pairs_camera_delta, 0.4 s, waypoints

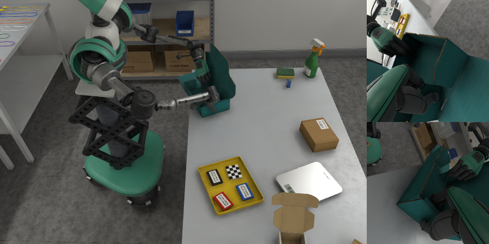R 150 -66 1681, 36 59 72, -34 -63 70, 7, tips 16 37 123, 23 59 124, 6 59 124, -11 43 54, -22 42 51. L 120 -213 1836, 40 65 64, 2 -71 71, 0, tips 26 -42 123, 17 -49 124, 6 -45 62, -10 -43 56, -22 -42 50. Base. Camera 1917, -6 -72 -70

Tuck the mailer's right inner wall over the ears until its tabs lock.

R: position x=+0 y=+19 z=+13 rotation rx=-0.6 ry=-1.1 rz=+1.2 grip=-7 thumb thumb_x=+0 thumb_y=+4 thumb_z=-1 index index_x=+0 index_y=+1 index_z=+0 middle middle_x=+0 middle_y=+1 middle_z=+0 ring ring_x=+0 ring_y=+0 ring_z=+2 little little_x=+1 little_y=-1 little_z=+1 | L: position x=+1 y=+2 z=+0 rotation rx=-0.3 ry=-0.2 rz=+0.2 thumb thumb_x=-6 thumb_y=-35 thumb_z=-20 index index_x=+8 index_y=+32 index_z=-22 middle middle_x=+0 middle_y=+0 middle_z=+0 ring ring_x=+0 ring_y=+1 ring_z=+0 little little_x=+0 little_y=+0 little_z=+0 | base forward=+0 left=+0 turn_left=+0.0
